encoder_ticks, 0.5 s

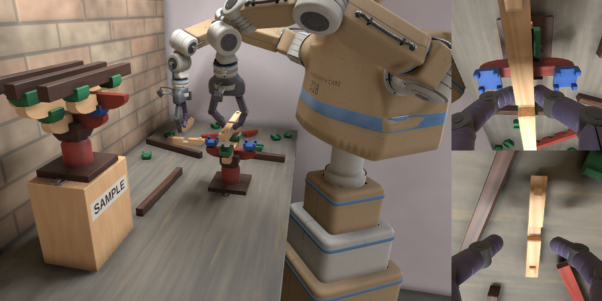R joints 116 40 -130 82 -68 21 -115, 448 -401 78, -1 0 -100, -45 -89 0, 46, tips 0 -31 146, 0 31 147. L joints 123 -6 -111 73 -61 46 -34, 389 -17 198, -13 -22 -97, 86 -51 0, 12, tips 0 12 146, 0 -16 146. Torso joints 429. Base. Camera 673 848 487, -28 -88 -37, -95 30 1
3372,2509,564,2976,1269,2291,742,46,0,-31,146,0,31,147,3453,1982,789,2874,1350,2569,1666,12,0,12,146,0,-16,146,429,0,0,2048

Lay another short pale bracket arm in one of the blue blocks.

3329,2520,586,2930,1266,2270,697,45,0,-32,146,0,31,147,3438,1971,792,2874,1357,2551,1675,0,0,-13,132,0,25,120,428,0,0,2048
